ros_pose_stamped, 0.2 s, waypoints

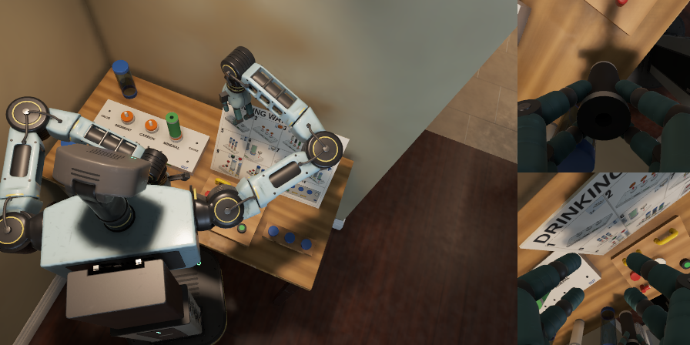R 401 -313 311, 0 0 -100, -92 -38 0, 38, tips 19 -27 131, 19 28 131, -19 27 131, -19 -27 131. L 221 -63 162, 0 0 -100, -100 -4 0, 19, tips 19 17 130, 19 -18 130, -19 -15 130, -19 15 131. Base. Camera -250 -197 1322, 40 -14 -91, -16 -98 8
right_pose: {position: {x: 0.4013, y: -0.3129, z: 0.3112}, orientation: {x: 0.831, y: -0.557, z: 0.002, w: 0.001}}
right_gripper: {position: 0.0384}
right_thumb: {thumb_x: 0.0186, thumb_y: -0.0271, thumb_z: 0.1309}
right_index: {index_x: 0.0186, index_y: 0.0275, index_z: 0.1308}
right_middle: {middle_x: -0.0186, middle_y: 0.0274, middle_z: 0.1307}
right_ring: {ring_x: -0.0186, ring_y: -0.0271, ring_z: 0.1311}
left_pose: {position: {x: 0.2207, y: -0.0633, z: 0.1618}, orientation: {x: 0.722, y: -0.692, z: 0.001, w: 0.001}}
left_gripper: {position: 0.0191}
left_thumb: {thumb_x: 0.0192, thumb_y: 0.0173, thumb_z: 0.1302}
left_index: {index_x: 0.0186, index_y: -0.0180, index_z: 0.1305}
left_middle: {middle_x: -0.0186, middle_y: -0.0154, middle_z: 0.1304}
left_ring: {ring_x: -0.0186, ring_y: 0.0149, ring_z: 0.1306}
base: {forward: 0.0000, left: 0.0000, turn_left: 0.000}

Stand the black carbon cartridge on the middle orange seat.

right_pose: {position: {x: 0.4015, y: -0.3128, z: 0.3112}, orientation: {x: 0.831, y: -0.557, z: 0.002, w: 0.001}}
right_gripper: {position: 0.0382}
right_thumb: {thumb_x: 0.0184, thumb_y: -0.0275, thumb_z: 0.1306}
right_index: {index_x: 0.0186, index_y: 0.0272, index_z: 0.1307}
right_middle: {middle_x: -0.0186, middle_y: 0.0281, middle_z: 0.1306}
left_pose: {position: {x: 0.2616, y: -0.0576, z: 0.2119}, orientation: {x: 0.735, y: -0.678, z: 0.001, w: 0.001}}
left_gripper: {position: 0.0041}
left_thumb: {thumb_x: 0.0181, thumb_y: 0.0039, thumb_z: 0.1247}
left_index: {index_x: 0.0186, index_y: 0.0049, index_z: 0.1205}
left_middle: {middle_x: -0.0186, middle_y: 0.0074, middle_z: 0.1196}
left_ring: {ring_x: -0.0186, ring_y: -0.0070, ring_z: 0.1196}
base: {forward: 0.0000, left: 0.0000, turn_left: 0.001}
